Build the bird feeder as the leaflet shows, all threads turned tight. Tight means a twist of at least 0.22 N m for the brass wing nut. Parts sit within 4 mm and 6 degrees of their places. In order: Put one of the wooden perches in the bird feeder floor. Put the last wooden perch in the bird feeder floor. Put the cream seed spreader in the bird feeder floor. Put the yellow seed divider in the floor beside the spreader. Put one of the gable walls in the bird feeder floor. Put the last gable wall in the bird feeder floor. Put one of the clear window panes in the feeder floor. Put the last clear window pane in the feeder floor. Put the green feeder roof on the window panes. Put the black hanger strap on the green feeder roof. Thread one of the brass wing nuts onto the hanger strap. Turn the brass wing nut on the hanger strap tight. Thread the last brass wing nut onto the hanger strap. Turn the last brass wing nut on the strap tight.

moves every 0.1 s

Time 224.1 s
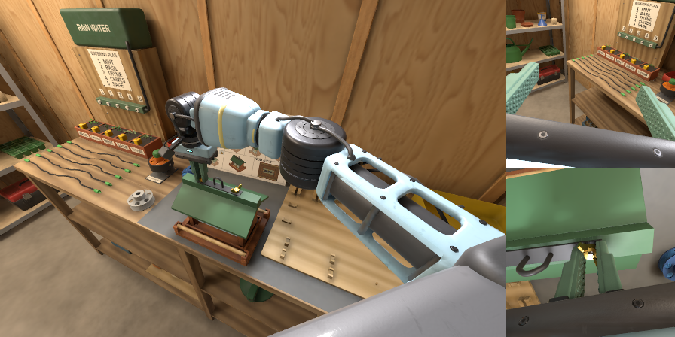C539 R461601360501600499409501542014e524547317 L346542254454509588588517544110e386609185 E484538

R500500500501552499500
R500500500500552500500
R500500500500552500500
R500500500500552500500
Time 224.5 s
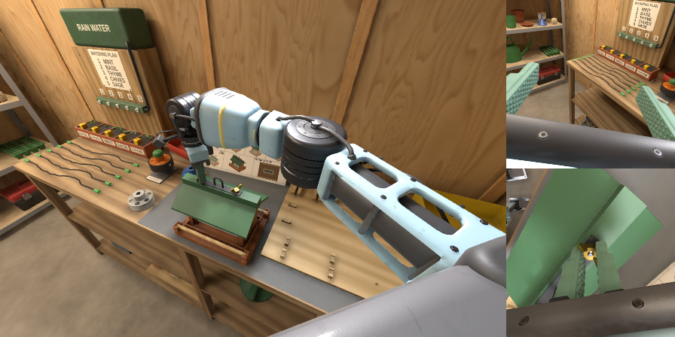C539 R461601360501600499465501594014e524546317 L346542254454509588588517544110e386609185 E484538

R500500500500552499500
R500500500500552499500
R500500500501552500500
R500500500501552500500
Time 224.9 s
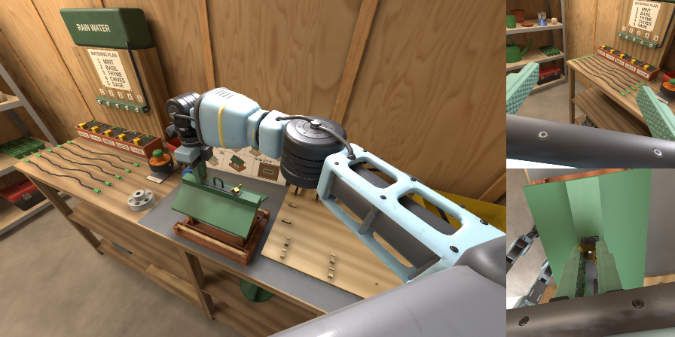C539 R461601360501600499541500591014e524546317 L346542254454509588588517544110e386609185 E484538

R500500500500552499500
R500500500500552499500
R500500500501552499500
R500500500501552500500
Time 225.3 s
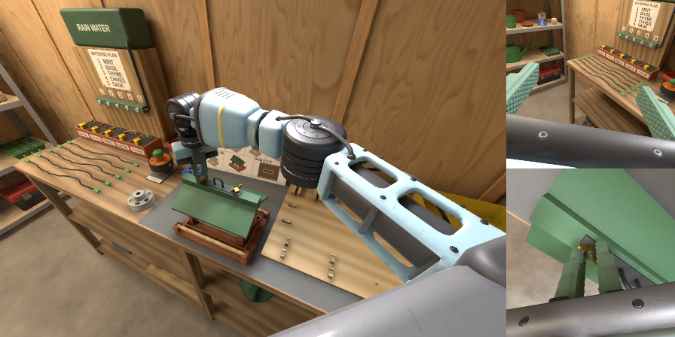C539 R461601360501600499593499536014e524546317 L346542254454509588588517544110e386609185 E484538

R500500500500552500500
R500500500500552500500
R500500500500552499500
R500500500500552499500
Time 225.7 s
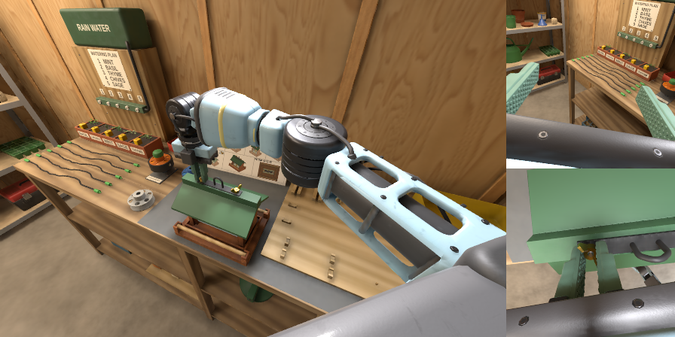C539 R461601360501600499592499460014e524546317 L346542254454509588588517544110e385609185 E484538

R500500500500552499500
R500500500501552500500
R500500500501553500500
R500500500500550500500e499496500
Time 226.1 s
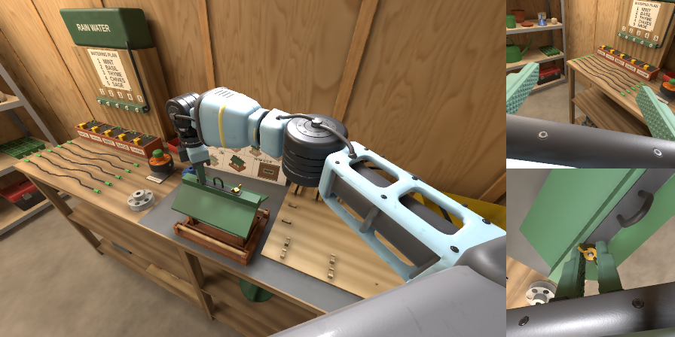C539 R461601360501600500546499411014e524546317 L346542254454509588588517544110e385609185 E484538

R500500500500538499500
R500500500500494500500
hold
hold
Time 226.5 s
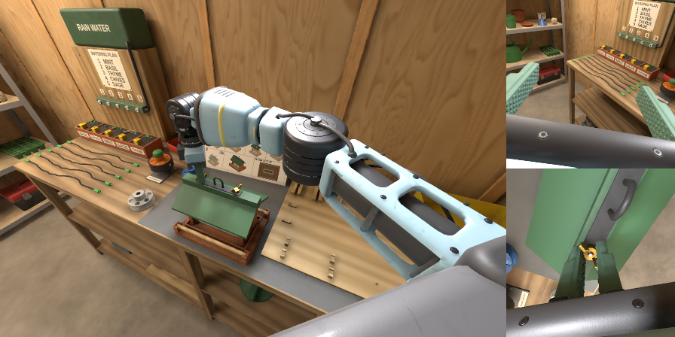C539 R461601360501600499524499403014e524545317 L346542254454509588588517544110e386609185 E484538

hold
hold
R500500500500512500500
R500500500500521500500
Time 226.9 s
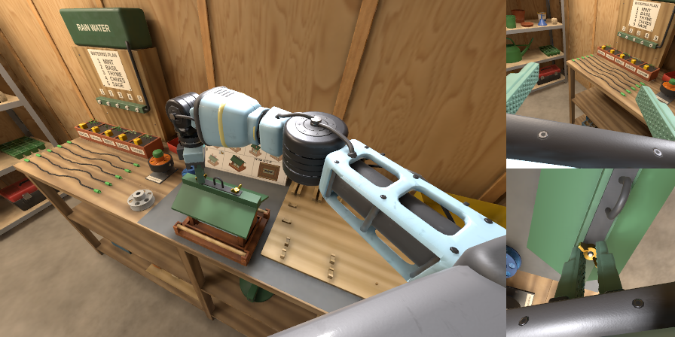C539 R461601360501600500519499402014e524545317 L346542254454509588588517544110e386609185 E484538

R500500500500516500500
hold
hold
R500500500500509500500
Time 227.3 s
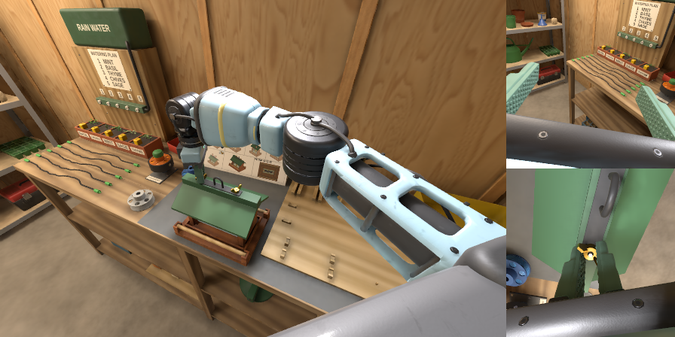C539 R461601360501600500506500400014e524545317 L346542254454509588588517544110e385609185 E484538

R500500500500516500500
R500500500500512500500
hold
hold
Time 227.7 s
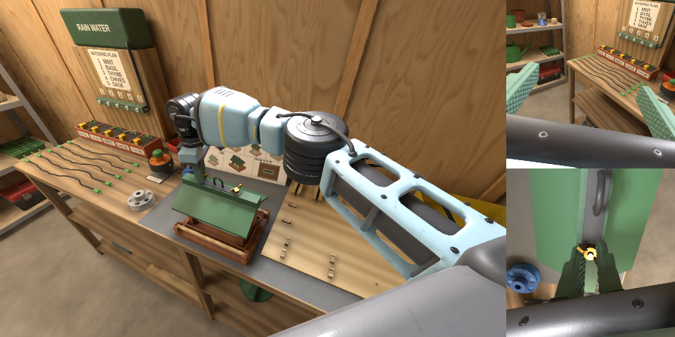C539 R461601360501600500492500400014e524545317 L346542254454509588588517544110e385609185 E484538

R500500500500510500500
R500500500500516500500
R500500500500512500500
hold
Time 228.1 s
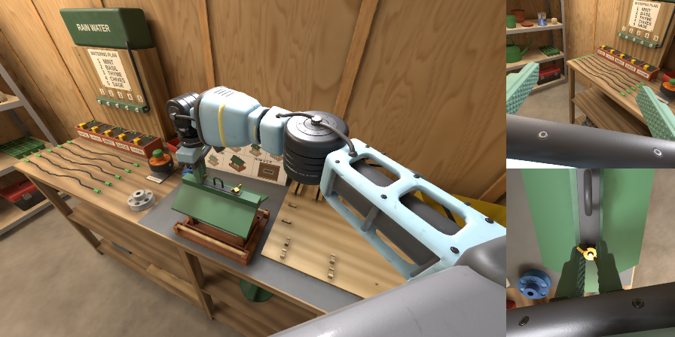C539 R461601360501600500479500402014e524544317 L346542254454509588588517544110e385609185 E484538

hold
R500500500500502500512
hold
hold
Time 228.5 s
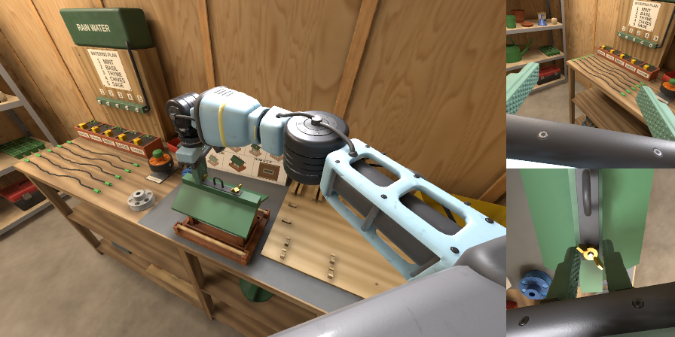C539 R461601360500600500477500403026e524544317 L346542254454509588588517544110e385609185 E484538

hold
hold
hold
R500489500
R501478499
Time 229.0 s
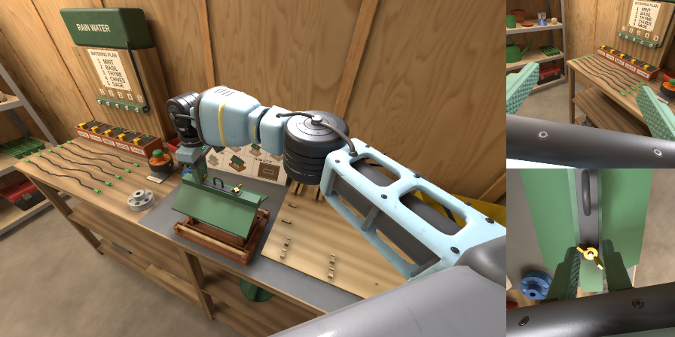C539 R461601360501600500476500403026e524544317 L346542254454509588588517544110e385609185 E484538

R509469493
R517469487
R517477488
R512489490499499500500e518488504
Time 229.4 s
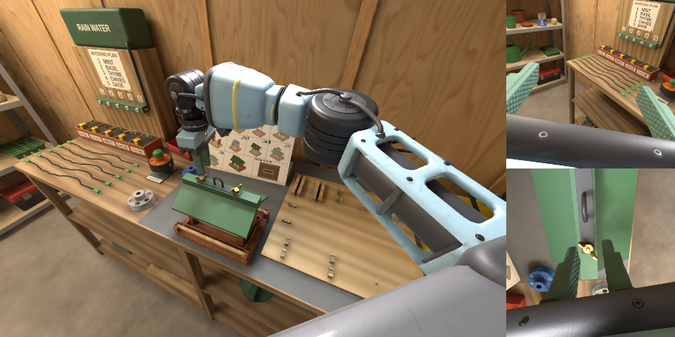C539 R466587356500600500476500403026e534536320 L346541254454509588588517544110e385609185 E484538

R508494490499498500500e512473498
R511495492500500499500e511461493
R513495493e512468494
R513496493e512478496
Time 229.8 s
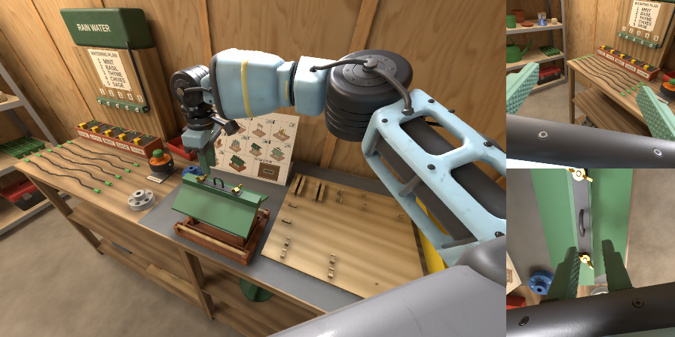C539 R471585352501600500477500403026e539523318 L346542254454509588588517544110e386609185 E484538

R512495492e511479495
R519489486e518466489
R531486477e528454482
R538483472e532453478
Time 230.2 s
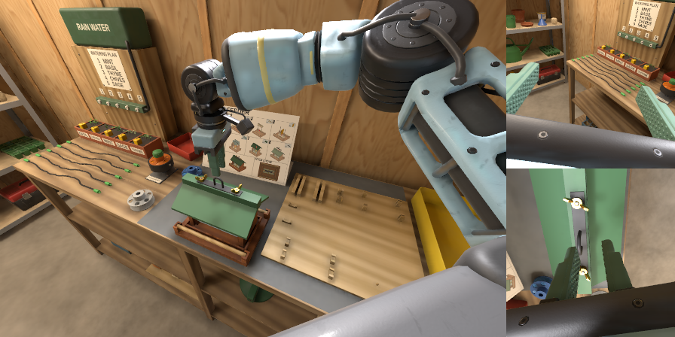C539 R480581345501600500477500403026e548509313 L346542254454509588588517544110e386609185 E484538

R537483473e532460477
R530487479e524471481
R521492485e520483487
R511495491e510491493
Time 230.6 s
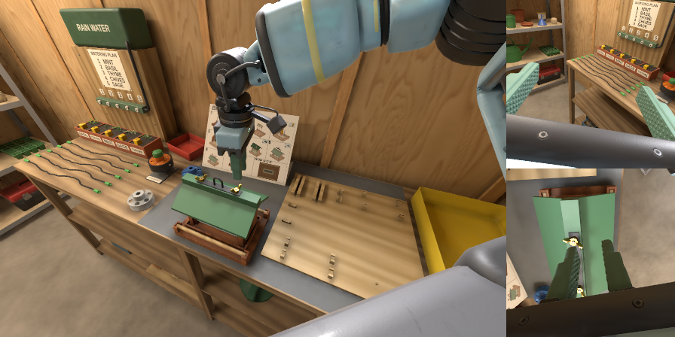C539 R493575336501600500476500403026e559496306 L346542254454509588588517544110e385609185 E484538

R504497497
hold
hold
hold
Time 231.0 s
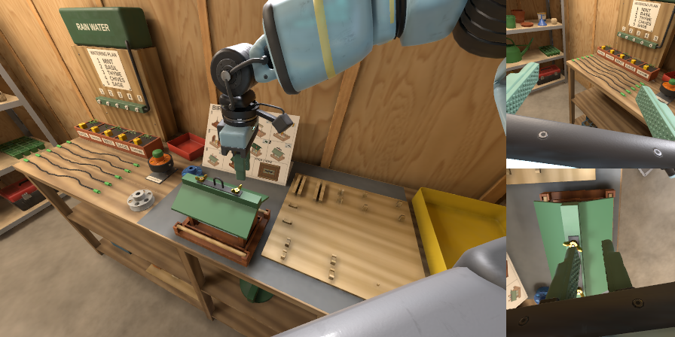C539 R494574335501600500477500403026e560494304 L346541253454509588588517544110e385609185 E484538

hold
hold
hold
hold
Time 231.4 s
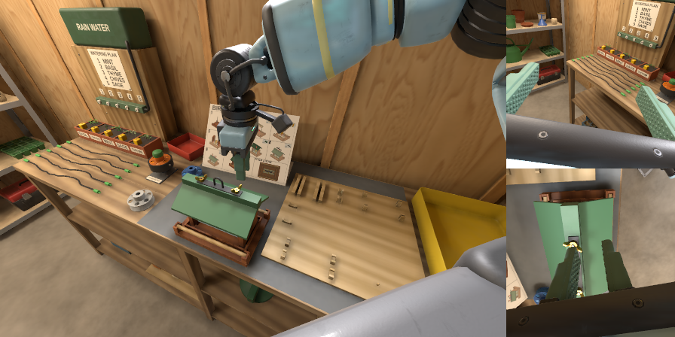C539 R494574335501600500477500403026e560494304 L346541253454509588588517544110e385609185 E484538

hold
hold
hold
hold
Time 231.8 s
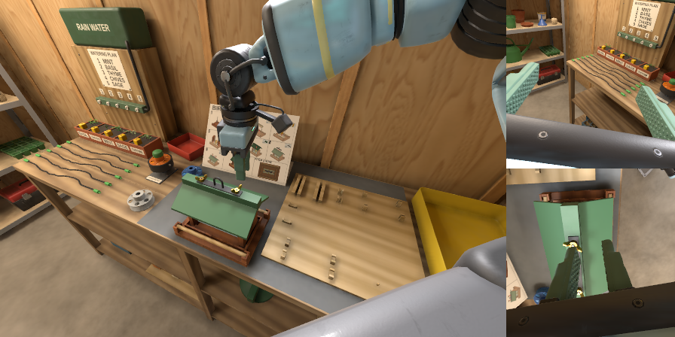C539 R494574335501600500477500403026e560494304 L346541253454509588588517544110e385609185 E484538

done
